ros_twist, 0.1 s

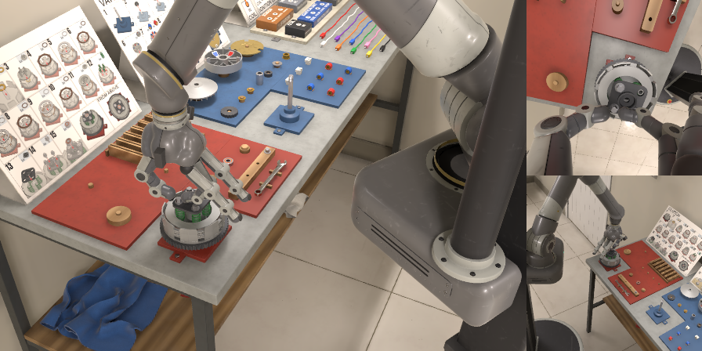R 458 311 110, 1 -1 -100, -77 -64 0, 12, tips 0 -19 158, 30 122 159, 0 16 160, -30 123 158. Base. Camera -366 689 862, 65 -45 -61, -57 -82 1

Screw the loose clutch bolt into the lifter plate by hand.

twist: {linear: {x: 0.001, y: -0.008, z: 0.004}, angular: {x: -0.01, y: 0.08, z: 2.03}}
gripper: {position: 0.012}
thumb: {thumb_x: 0.000, thumb_y: 0.000, thumb_z: 0.000}
index: {index_x: 0.000, index_y: 0.000, index_z: 0.000}
middle: {middle_x: 0.000, middle_y: 0.000, middle_z: 0.000}
ring: {ring_x: 0.000, ring_y: 0.000, ring_z: 0.000}
cmd_vel: {linear: {x: 0.000, y: 0.000}, angular: {z: 0.00}}
